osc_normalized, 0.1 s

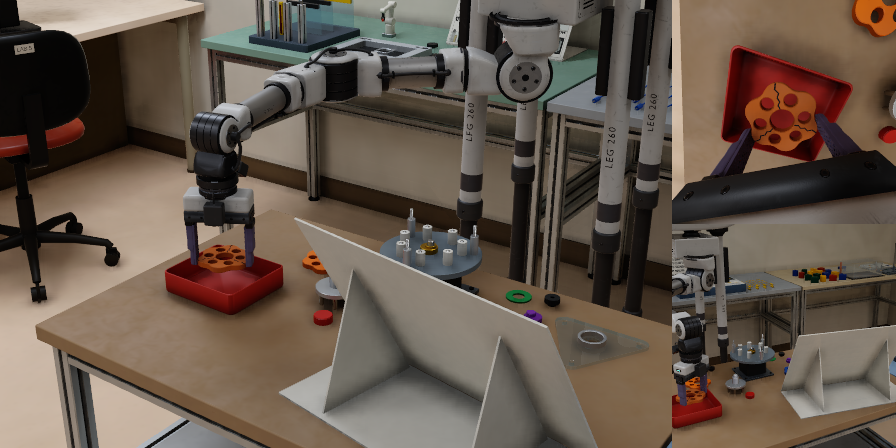R 828 -270 846, 1 0 -100, -46 89 0, 84. Base. Camera 2000 778 1591, -75 -52 -40, -56 83 -1

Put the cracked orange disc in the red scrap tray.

[-0.006, -0.008, -0.029, 0.000, 0.000, 0.000, -0.35, 0.000, 0.000, 0.000]
